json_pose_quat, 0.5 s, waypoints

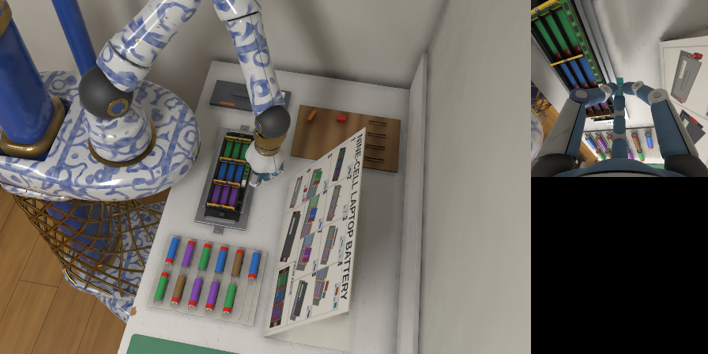R 392 16 68, -10 7 -99, 68 -73 -12, 10, tips 0 -12 147, 11 7 147, -11 7 146. Base. Camera 506 -696 1213, -8 53 -85, 99 17 2
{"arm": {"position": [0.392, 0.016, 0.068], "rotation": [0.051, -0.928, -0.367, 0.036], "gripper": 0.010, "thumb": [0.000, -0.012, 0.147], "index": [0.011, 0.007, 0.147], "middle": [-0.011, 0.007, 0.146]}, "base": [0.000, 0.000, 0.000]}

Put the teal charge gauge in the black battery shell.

{"arm": {"position": [0.353, -0.060, 0.052], "rotation": [0.084, -0.862, -0.498, 0.049], "gripper": 0.000, "thumb": [0.000, -0.007, 0.145], "index": [0.005, 0.003, 0.144], "middle": [-0.007, 0.004, 0.144]}}
